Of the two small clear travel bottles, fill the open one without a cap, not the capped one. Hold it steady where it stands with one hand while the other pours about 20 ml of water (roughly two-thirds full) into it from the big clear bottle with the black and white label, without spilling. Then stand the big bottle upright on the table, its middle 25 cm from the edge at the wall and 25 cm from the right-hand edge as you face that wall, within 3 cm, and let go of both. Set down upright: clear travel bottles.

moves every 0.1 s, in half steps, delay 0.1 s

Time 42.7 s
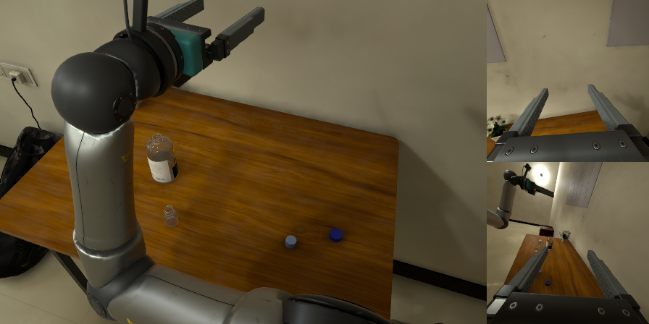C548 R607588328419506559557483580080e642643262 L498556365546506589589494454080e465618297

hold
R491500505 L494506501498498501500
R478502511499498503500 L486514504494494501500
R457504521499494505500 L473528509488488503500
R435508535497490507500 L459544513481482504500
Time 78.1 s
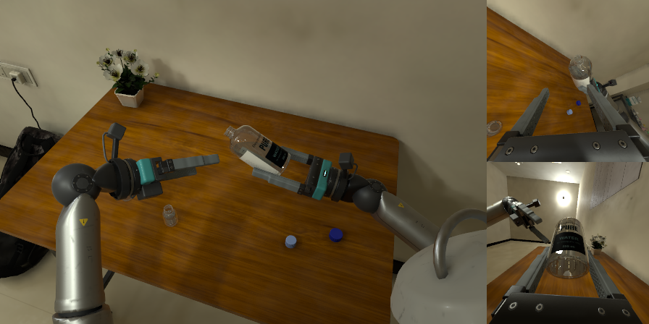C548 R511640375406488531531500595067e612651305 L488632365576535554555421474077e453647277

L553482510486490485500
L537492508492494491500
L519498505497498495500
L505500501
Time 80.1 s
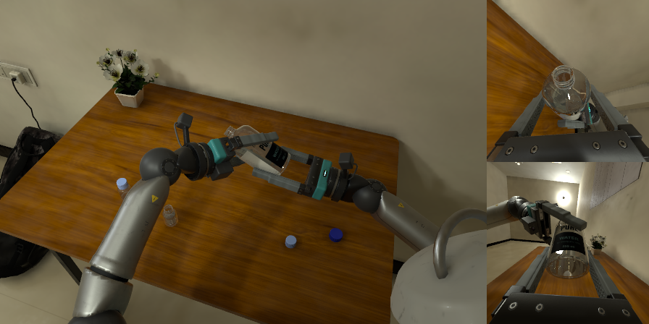C548 R512640375406488531531500595067e612651305 L515636380577532555548413484080e453640285

hold
hold
L500500500500500500495
hold
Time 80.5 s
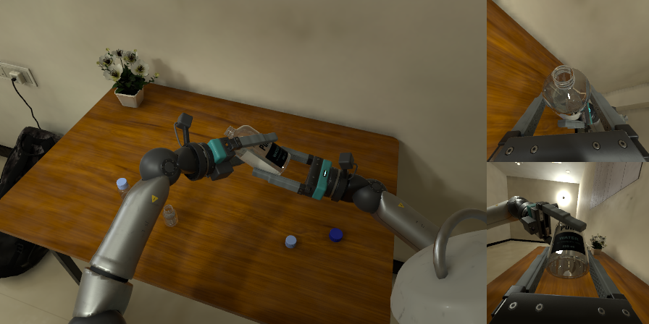C548 R512640375406488531531500595067e612651305 L515636380577532555548413484071e453640285

L500500500500500500495
hold
L500500500500498500495
hold
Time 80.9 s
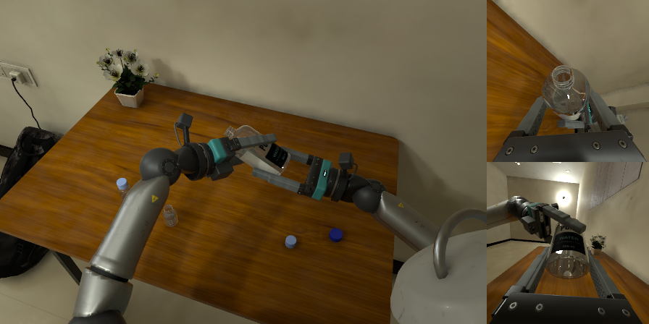C548 R511640375406488531531500595067e612651305 L515636380577532555547413484067e453640285

L500500500500500500500
hold
hold
R500498500501500502513
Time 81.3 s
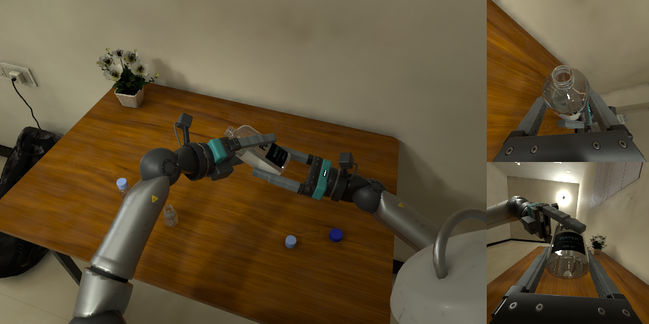C548 R511640375406488531531500595067e612651305 L515636380577532555547413484067e453640285

hold
R500502500500500500500
hold
R502502499
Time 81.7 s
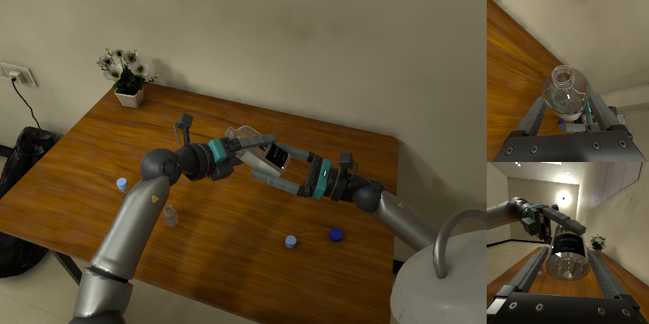C548 R511639375406487531531500595080e611651305 L515636380577532556548414484067e453640285

R513502494
R530504489
R559508481e565506488
R582510474499500498500
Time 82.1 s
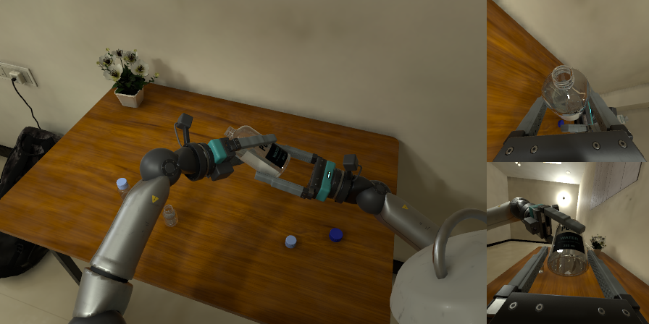C548 R516640374406488531531500595080e619652303 L515636380577532556548413484067e453640285

R598504464498504497500 L504502502500500504500
R600496456498508497500 L509504506502500508500
R597490451497512495500 L513512511505500516500
R595484448497514490500 L518518515507500524500
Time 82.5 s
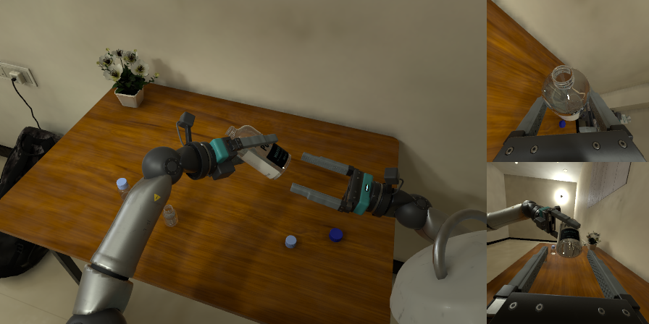C548 R537641366407490536536501593080e643651294 L516637381575535556551416483067e452637286

R595478445496514489500 L523522519510500529500
R593478446495516491500 L523524523511500533500
R590480448495516491500 L526524524511500533500
R581482453497514490500 L526526524511500533500
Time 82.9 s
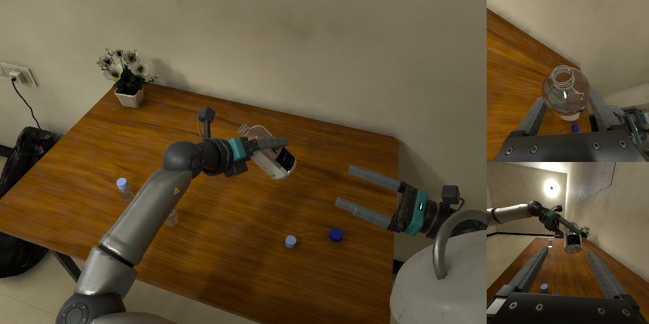C548 R557636354412498547547501588080e664637280 L521642385566547559569431477067e453628291

R559486467498510492500 L524526525512500535500
R535492481498504497500 L522524524512500535500
R516496492499502498500 L523524526511500533500
R505498497 L524522525511500533500e525450538
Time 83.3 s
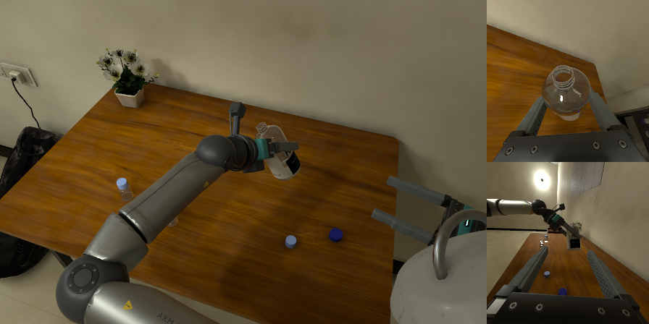C548 R569634348415503553553500585080e671630271 L527648391553557563584453472067e457615299

L524522525512500535500e532450541
L523522523511498533500e536452541
L523520523511500533500
L523522523511500533500
